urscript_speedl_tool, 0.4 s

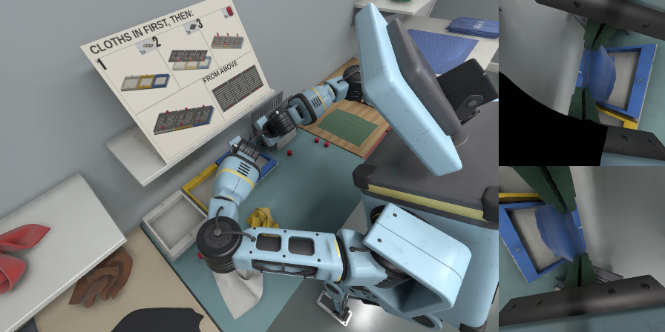R -40 646 703, -53 71 46, -51 -70 49, 3. L -102 646 634, -23 67 71, 52 70 -49, 3. Base. Camera 821, -7 76 65, 100 9 0

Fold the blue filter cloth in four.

speedl(in_tool([-0.016, 0.052, 0.082, 0.00, 0.00, 0.00]), a=5) # right
rq_move(250) # right
speedl(in_tool([-0.020, -0.053, 0.079, 0.00, 0.00, 0.00]), a=5) # left
rq_move(255) # left
set_base([0.000, 0.000, 0.000])
